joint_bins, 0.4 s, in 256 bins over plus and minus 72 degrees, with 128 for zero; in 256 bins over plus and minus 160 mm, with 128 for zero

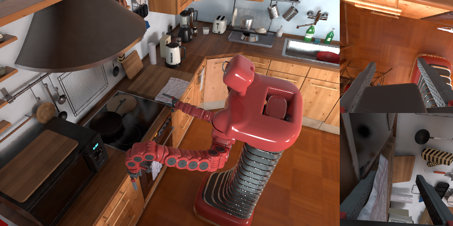R joints -8 2 19 30 -14 -18 139, 710 -234 959, 97 -22 -5, 5 -1 100, 76. L joints 93 37 -29 5 22 -39 -10, 493 557 1020, 1 0 -100, 27 -96 0, 80. Torso joints 608. Camera 12 1071 2206, 32 -64 -69, -91 -42 -3

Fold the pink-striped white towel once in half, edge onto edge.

128 128 128 128 128 128 128 127 128 128 128 128 128 128 128 255 128
